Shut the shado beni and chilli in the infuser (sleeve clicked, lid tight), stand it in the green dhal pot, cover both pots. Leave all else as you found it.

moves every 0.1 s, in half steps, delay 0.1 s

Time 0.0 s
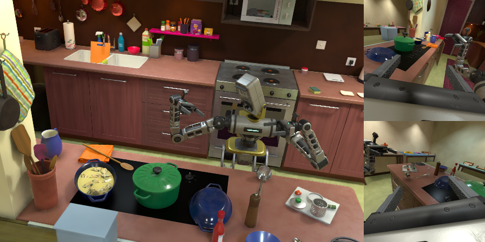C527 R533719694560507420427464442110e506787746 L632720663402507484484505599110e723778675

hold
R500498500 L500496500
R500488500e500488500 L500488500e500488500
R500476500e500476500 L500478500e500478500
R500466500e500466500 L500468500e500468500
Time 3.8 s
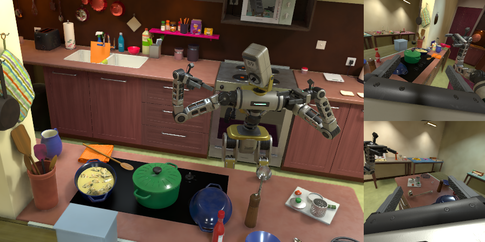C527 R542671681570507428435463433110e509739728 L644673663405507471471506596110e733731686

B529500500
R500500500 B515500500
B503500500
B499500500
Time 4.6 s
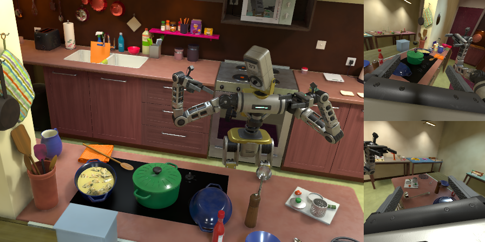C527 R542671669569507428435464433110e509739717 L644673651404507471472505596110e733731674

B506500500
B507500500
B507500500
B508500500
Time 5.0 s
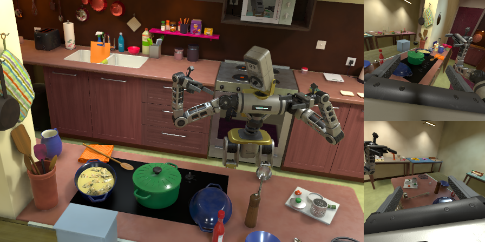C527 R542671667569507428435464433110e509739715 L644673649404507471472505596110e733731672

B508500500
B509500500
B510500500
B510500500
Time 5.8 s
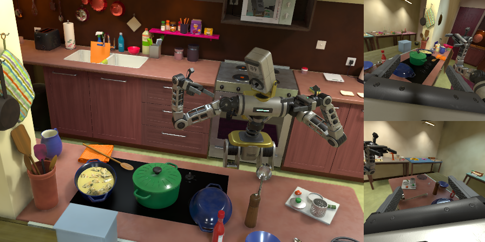C527 R542671659569507428435464433110e509739707 L644673641404507471472505596110e733731664

B511500500
B510500500
B510500500
B510500500
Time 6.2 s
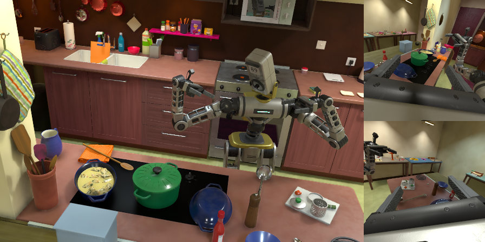C527 R542671653569507428435464433110e509739701 L644673635404507471472505596110e733731658

B510500500
B510500500
B509500500
B508500500
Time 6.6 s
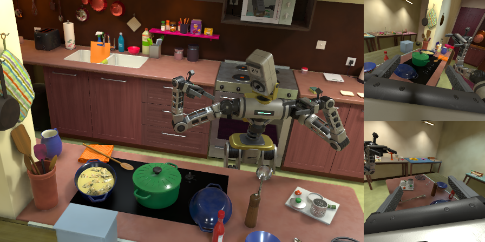C527 R542671649569507428435464433110e509739697 L644673631404507471472505596110e733731654

B508500500
B507500500
B506500500
B506500500
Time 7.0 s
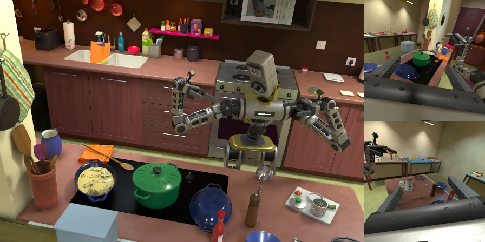C527 R542671646569507428435464433110e509739694 L644673628404507471472505596110e733731651

B505500500
B504500500
B503500500
hold
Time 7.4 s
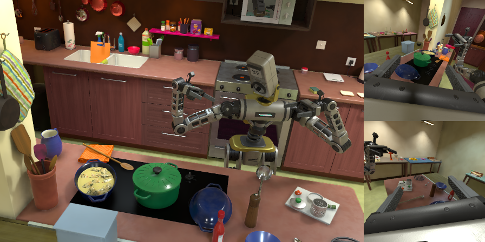C527 R542671644569507428435464433110e509739692 L644673626404507471472505596110e733731649

B501500500
hold
hold
hold
hold
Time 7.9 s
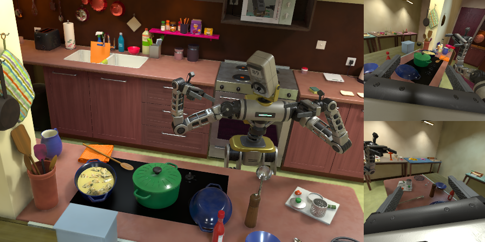C527 R542671643569507428435464433110e509739692 L644673625404507471472505596110e733731649

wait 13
R520516492504498500500 L510522484504492496500
R542534484506496502500 L520546466510484492500
R562548476510496504500 L530568448516478488500
R572558471512494504497 L535582436520472484497
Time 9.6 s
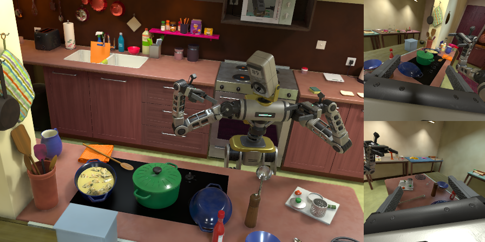C527 R548676641571510430436465431110e510743691 L647679620407512464464502593110e737733653

R578564471514494502500 L539590432520468482500
R580564469514494502500 L539592432522466482497
R582564469514494504500 L541592434522466482500
R580566469514492504496 L541592434522466482500
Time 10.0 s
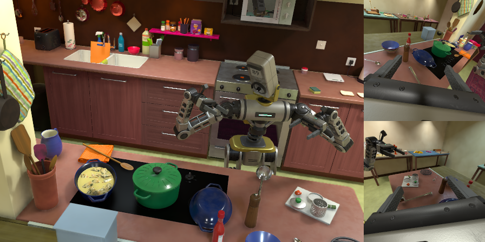C527 R563688635573518434440471426107e513747692 L654696607419528449446495584104e741734658

R580566469514492504500 L543592434522464482500
R580566469514494504500 L543592434522464480496
R580564469514494504500 L543590436522466480500
R580564469514494502496 L543590436522466482500
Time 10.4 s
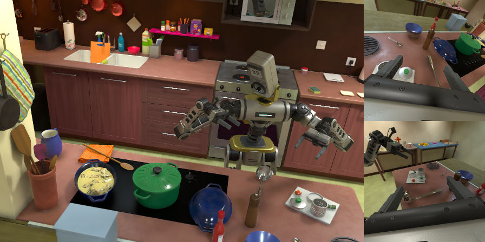C527 R581703628576527440445477420103e513748692 L663717593439548437425492565100e743735660

R580564469514494504500 L543590436522466482500
R578564469514494504500 L544590438522466482492
R578564467514494504500e517498436 L542588442520468482500
R578564467514494502496 L540584446518470484500
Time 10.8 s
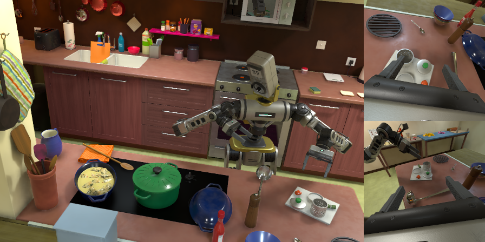C527 R600719621578536448450486415099e512742683 L674739577467568434408495540092e737738656

R580564467514494504500 L534568454516476486500
R580566467514494504495 L526548466512482490500
R578564467514494504500 L514524484
R574560469514496504500 L504508496
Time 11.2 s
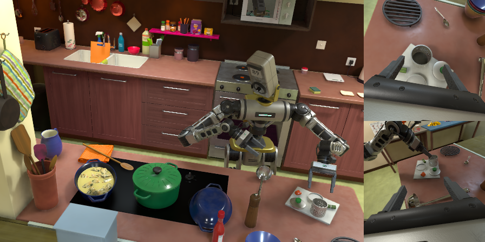C527 R618733615580542457455494411090e525751668 L680752568484577438403500524092e733739652

R560548476510496504500
R544536482508496504500
R522520490
R506506496
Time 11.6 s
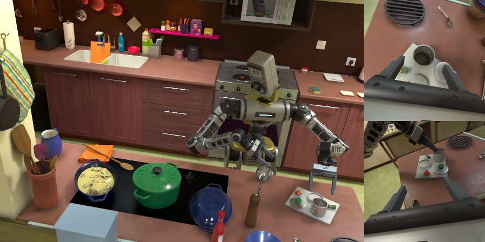C527 R630742610580547463458500409090e534755662 L681753568484577438403500524092e733739652

hold
hold
hold
hold
L498520488
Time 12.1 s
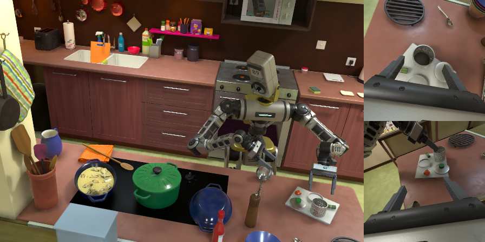C527 R630743610580547463458500409090e534755662 L680753568484576438403500524092e733739652

L496542476
L494560462
L494564456
L492556462
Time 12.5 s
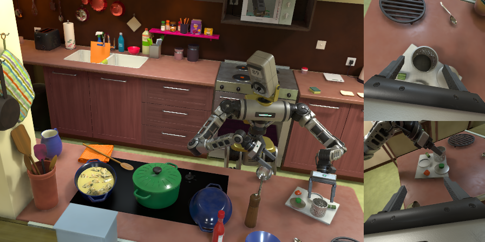C527 R630743610580547462458500409090e534755662 L679764561484577438403499524092e729742651

L494540470
L496520484
hold
hold
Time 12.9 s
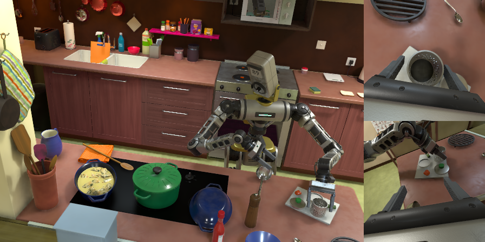C527 R630743610580547463458500409090e534755662 L678770557484577438403500524092e726744650

L500498500500498498460
L500500500500498498460
L500500500500500500467
hold
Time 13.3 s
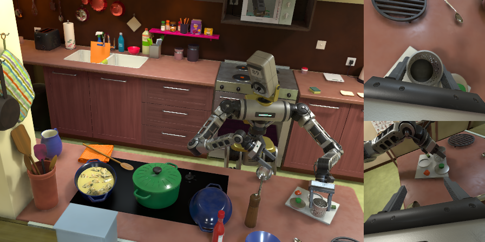C527 R630743610580547463458500409090e534755662 L678769557485577437403500524069e726744649

hold
hold
L500482500
L502462504
L506450522
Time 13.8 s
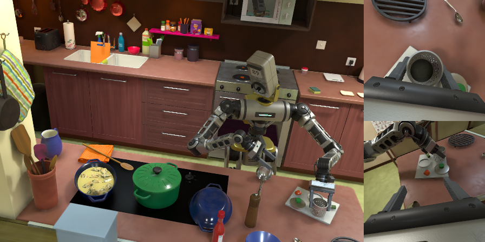C527 R630743610580547463458500409090e534755662 L678768557485577438403500524069e726743649

L510456546
L517472568
L521492582
L521504584
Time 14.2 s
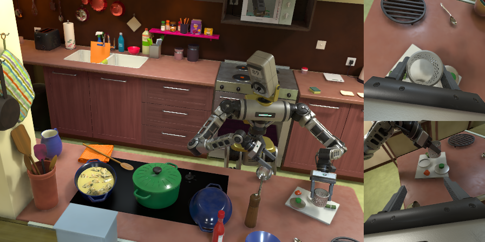C527 R630743610580547463458500409090e534755662 L681759566485576437403500524069e732741653

L517510574
L510522546
L504530518
L500522502
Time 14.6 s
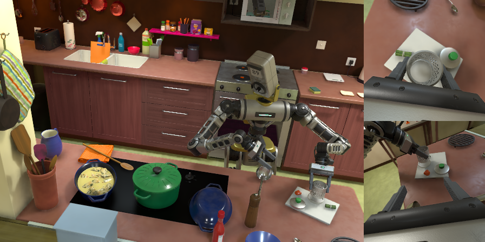C527 R630742610580547463458500409090e534755662 L684761581485576437403500524069e742742663

L500508500
hold
hold
L498504498512500498500
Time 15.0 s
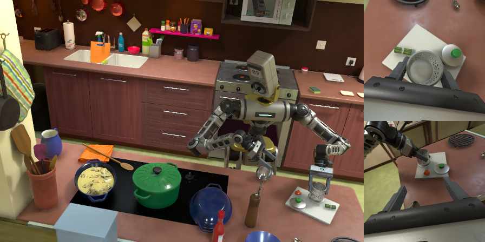C527 R630743610580547463458500409090e534755662 L684764581485577438403500524069e742743664

L498508498520500496500
L498508498516500496500
L500508500
L498506496
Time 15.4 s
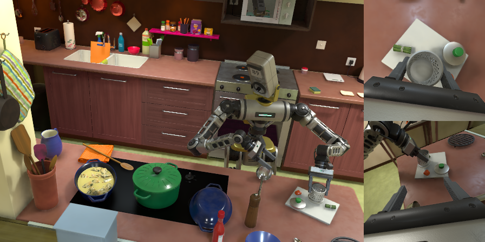C527 R630743610580547463458500409090e534755662 L684766581487583446403500524069e739742660

L498504492498500500500
L498504494494500502500
L500506500488500504500
L502506504486500504500
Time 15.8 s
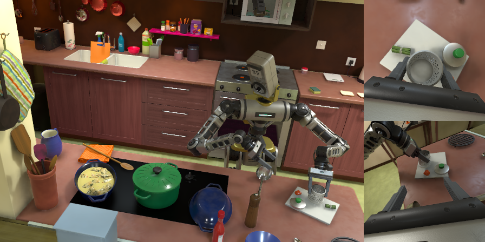C527 R630743610580547463458500409090e534755662 L684767580486580442403500524069e740743662

L502508504488500502500
L500518502
L500526500498500500500
L500538500
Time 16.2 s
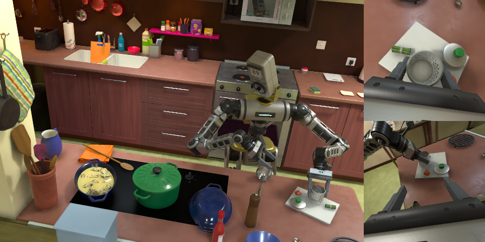C527 R630742610580547462458500409090e534755662 L684768580485576437403500524069e741745665

L500548498
L500552498
L500554498504500500500
hold
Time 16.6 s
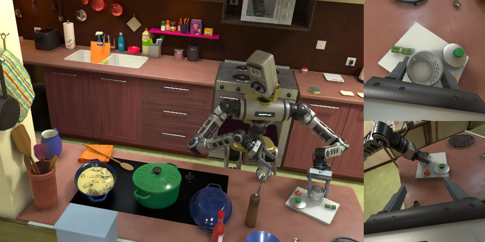C527 R630742611580547462458499409090e534755662 L684768580484575436403500524069e741745665

L500552500
L500532500
L500510502
L500498502
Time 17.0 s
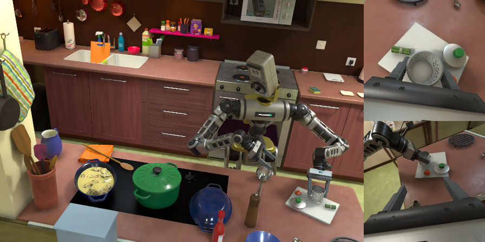C527 R630743610580547462458500409090e534755662 L684768580484575436403500524069e741745665

L500488502
L500486500
hold
hold
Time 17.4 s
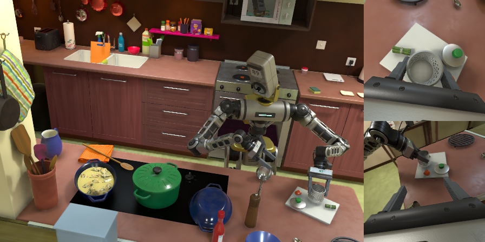C527 R630742610580547462458500409090e534755662 L684766580485577438403500524069e741744664

hold
L500508500
L500514500500500500523
L500512502
hold
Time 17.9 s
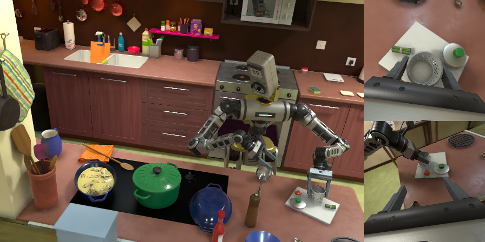C527 R630742610580547463458500409090e534755662 L684768580485577438403500524089e741744664

hold
L500496500
L502478502
L502454506
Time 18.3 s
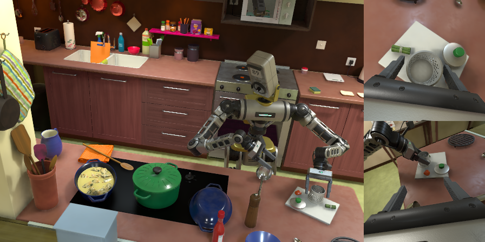C527 R630742610580547463458500409090e534755662 L684767581485577438403500524092e741745665

L504430510500498500500
L506418510502492502500
L510444502506476504500
L514478490510460506491
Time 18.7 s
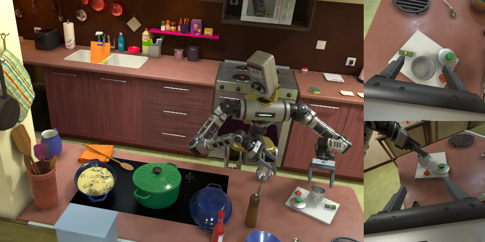C527 R630742610580547463458500409090e534755662 L685752582487577437402499519092e742740662

L516498484514452508500
L516506484514450508493
L516508484512450508500
L516508484512452508493e472486468
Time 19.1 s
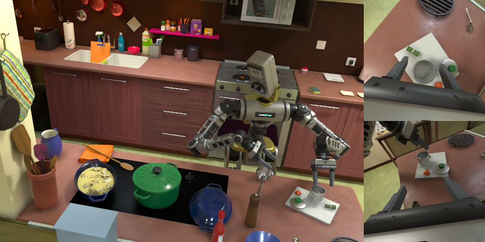C527 R630743610580547462458500409090e534755662 L689752579504583444402493483075e735739654

L516508486512452508500e480472470
L514508488512452508493e484464472
L514506488512452508500e482462472
L512506488514452508492e480462472
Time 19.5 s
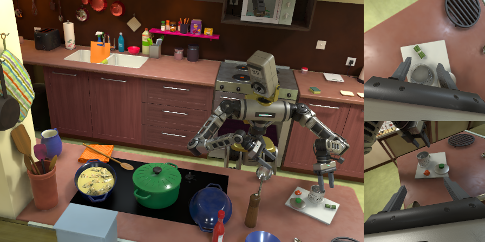C527 R630742610580547462458500409090e534755662 L692754576517588456415490448061e730734648

L512508488514450508500e480460474
L512506488512450508493e478462476
L514506490512452508500e474472478
L512506490512452508493e470476478
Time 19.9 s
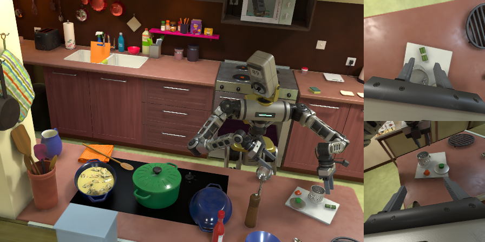C527 R630742610580547462458500409090e534755662 L695755573525593473441493420046e726726642

L510508488512454508500e468480480
L510506488510456508489e466486480
L508504490508464506500e470488484
L504504492506476504500
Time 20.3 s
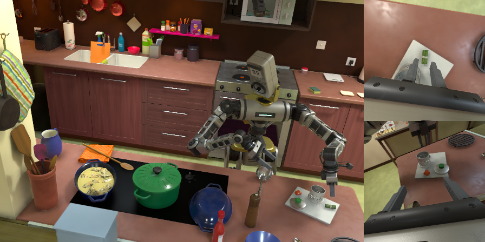C527 R630743610580547462458500409090e534755662 L697757571526596490472498404028e719721638

L502502496504488502500
hold
hold
L502522498500500504500
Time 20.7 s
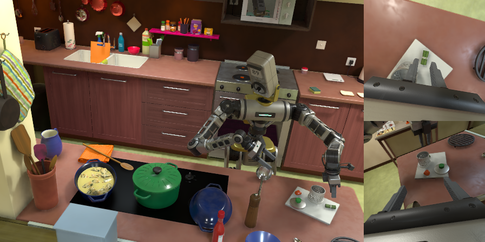C527 R630742610580547463458500409090e534755662 L697757570525597495480500402028e715720636

L504546496500498508500
L506566496502498510500
L504572496502498512500
L504562498
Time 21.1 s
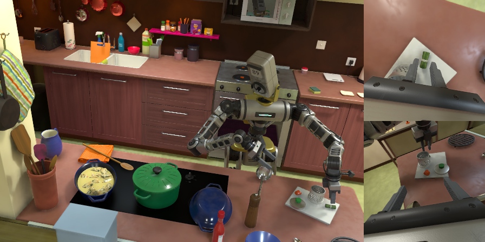C527 R630743610580547463458500409090e534755662 L698768570519598496481500402028e716724637

L502544498
L500522498
hold
L500500500
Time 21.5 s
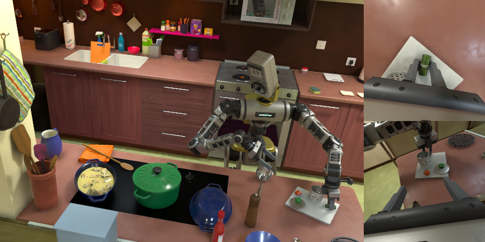C527 R630743610580547463458500409090e534755662 L698776569517598496481500402028e716728638

L500500502500500500497
hold
L500500500500500500497
hold
L500500500500500500497
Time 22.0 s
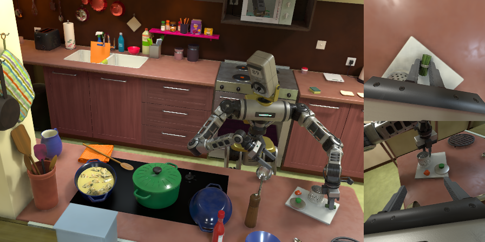C527 R630743610580547463458500409090e534755662 L699776569517598496481500402022e716728638

hold
hold
L500500500500500500505
hold
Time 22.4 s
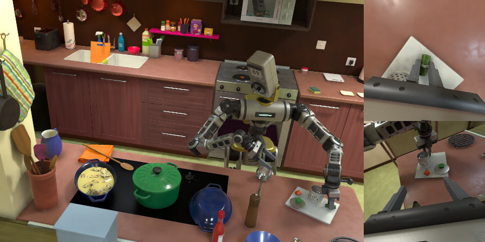C527 R630743610580547463458500409090e534755662 L698776569517598496481500402019e716728638

hold
hold
L500500500500500500497
hold
L500500500500500500497
